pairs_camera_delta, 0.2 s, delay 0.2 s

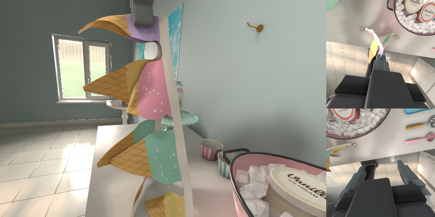R 95 15 -85, -7 97 25, 35 26 -90, 94. L -32 -137 222, 1 97 24, 35 22 -91, 3. Camera 314, 7 -97 -25

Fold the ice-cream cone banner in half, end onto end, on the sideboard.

R: position x=-1 y=+0 z=+0 rotation rx=+0.0 ry=+0.0 rz=-0.1 | L: position x=-29 y=-16 z=+45 rotation rx=+0.5 ry=+0.2 rz=+0.7 grip=+1
